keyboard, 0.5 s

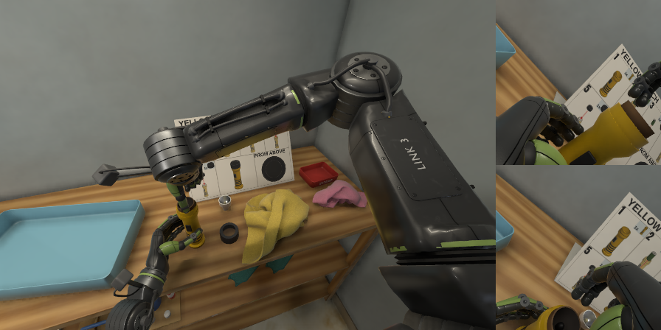R -155 360 327, 0 100 0, -30 0 95, 52, tips 15 14 124, 24 81 125, 6 81 125, -10 40 66, -22 39 60. L -158 461 323, 73 0 68, 68 0 -73, 54, tips 15 -12 124, 21 -81 125, 4 -82 126, -12 -82 122, -27 -84 109. Base. Head -22 38. Camera 553, 0 62 79, 100 0 0

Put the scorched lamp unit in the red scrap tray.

R> f10 x3 index 0 -2 0 middle 0 -3 0 L> x1
